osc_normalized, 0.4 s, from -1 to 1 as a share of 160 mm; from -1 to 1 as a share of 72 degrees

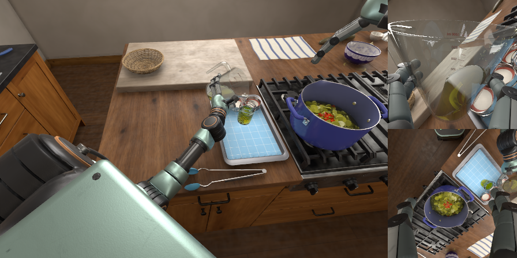R 625 10 410, 0 0 -100, 0 100 0, 126, tips 0 -75 146, 12 74 147, -12 74 147. L 700 347 137, 93 38 -3, 24 -65 -72, 108, tips 0 63 146, 12 -63 147, -12 -61 147. Camera 116 50 644, 50 40 -77, 63 -78 0

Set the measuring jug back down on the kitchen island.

[0.000, 0.000, 0.000, 0.000, 0.000, 0.000, -1.00, 0.000, 0.000, 0.000, 0.000, 0.000, 0.000, 0.000, 0.000, 0.000, -0.163, 0.220, 0.065, -0.095, -0.026, 0.122, -0.46, 0.000, 0.000, 0.000, 0.000, 0.000, 0.000, 0.000, 0.000, 0.000]
